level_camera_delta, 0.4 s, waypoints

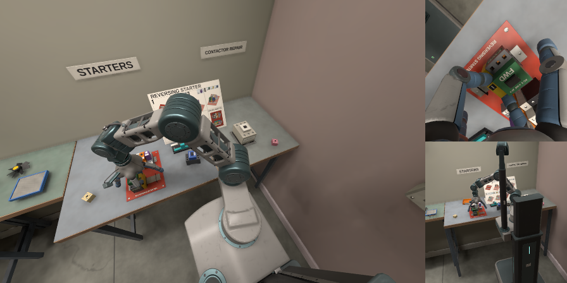R -341 626 290, -1 100 2, -38 -2 92, 28, tips 0 -22 155, 98 0 156, 0 25 156, -97 0 156. Base. Camera 695, 0 78 63, 100 0 0

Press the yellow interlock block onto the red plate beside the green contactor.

R500500500500500500510t500495500i500500500m500505500r500500500 B500500500
